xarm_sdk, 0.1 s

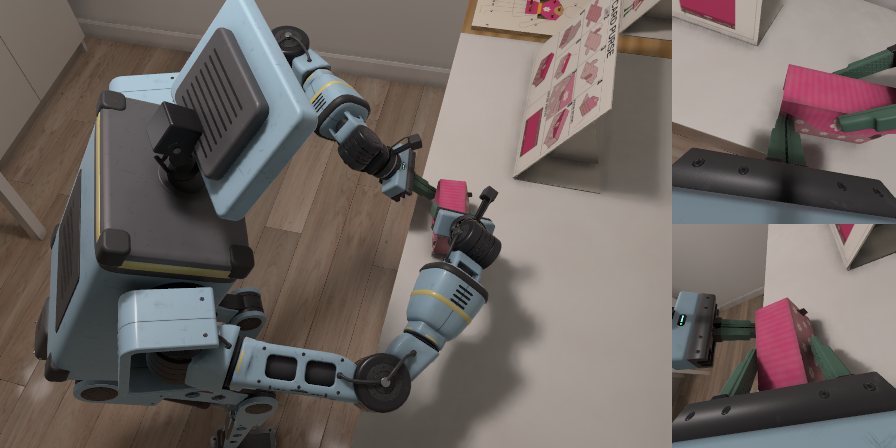R 631 15 848, 7 78 -62, 91 -31 -28, 71. L 604 94 824, 68 -21 -70, -33 -95 -3, 1. Base. Camera 322 -755 2050, 4 56 -83, 98 -19 -8
right.set_servo_cartesian([631.0, 14.7, 847.8, -155.5, -46.8, 52.5])
right.set_gripper_position(547)
left.set_servo_cartesian([603.8, 94.0, 823.8, -177.9, -45.3, -20.5])
left.set_gripper_position(4)
base.move(0.0, 0.0, 0.0)

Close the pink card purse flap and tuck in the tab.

right.set_servo_cartesian([631.0, 14.8, 848.4, -154.5, -46.7, 51.8])
right.set_gripper_position(528)
left.set_servo_cartesian([603.7, 93.8, 823.7, -177.9, -45.4, -20.5])
left.set_gripper_position(0)
base.move(0.1, -0.1, 0.0)
